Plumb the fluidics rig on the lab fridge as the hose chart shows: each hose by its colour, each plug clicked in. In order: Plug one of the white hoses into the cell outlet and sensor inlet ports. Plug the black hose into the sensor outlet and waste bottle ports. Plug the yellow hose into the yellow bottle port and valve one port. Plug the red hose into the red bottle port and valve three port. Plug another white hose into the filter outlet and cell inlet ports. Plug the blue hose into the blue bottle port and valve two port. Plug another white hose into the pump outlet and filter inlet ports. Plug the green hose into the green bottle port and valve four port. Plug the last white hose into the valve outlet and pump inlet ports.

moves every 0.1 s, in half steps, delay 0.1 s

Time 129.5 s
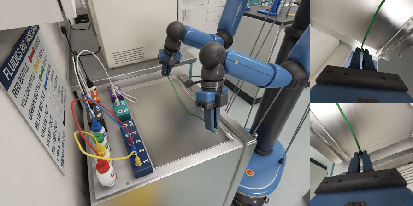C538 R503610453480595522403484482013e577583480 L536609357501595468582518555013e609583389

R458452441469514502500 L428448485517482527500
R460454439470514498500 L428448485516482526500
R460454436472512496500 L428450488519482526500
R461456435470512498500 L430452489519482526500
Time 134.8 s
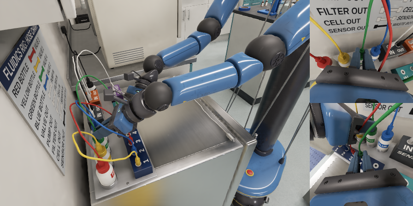C538 R468607362459557429413500550013e552561454 L447601349417555500503504600013e570554373

hold
hold
R493504498
R492506497
hold
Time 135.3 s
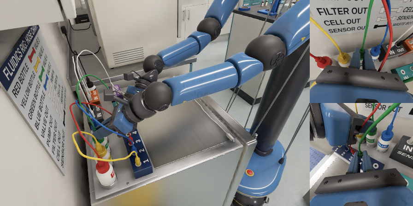C538 R468607362459557429413500550013e552561454 L447601349417555500503504600013e570554373

hold
hold
R497512500
R496520498
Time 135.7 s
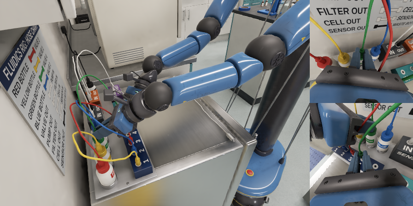C538 R468608362459557429413500550013e551560454 L447601349417555500503504600013e570554373

R494522497
R496522498499500499500
R496520498
R496520498
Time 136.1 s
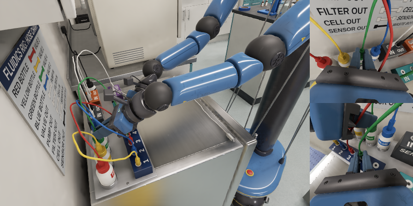C538 R467611362459557428413501550013e550559453 L447601349417555500503504600013e570554373

R497524500
R497528500
R496530498
R496530498
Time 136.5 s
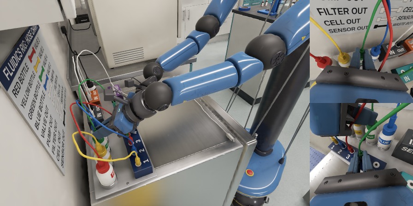C538 R467613362459556428413501550013e550558453 L447601349416555499502505600013e570554373

hold
hold
R497516500 L501512501
R497506500506500497514 L501502501502500493515
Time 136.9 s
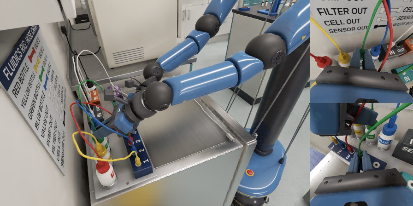C538 R467614361459555427413501550013e549558453 L447601349416555499502505600013e570554373

R497504500504500499510 L501500499502500496510
hold
hold
hold
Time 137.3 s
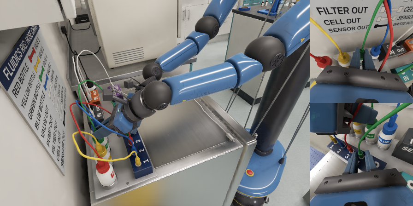C538 R467614362459557428413500550027e550559453 L447601349418557500502504600020e571555373

hold
R501496501 L501496501499500499500
R508484512504498499500 L513482502496504496500
R515470522510496499500 L528470501493506493500
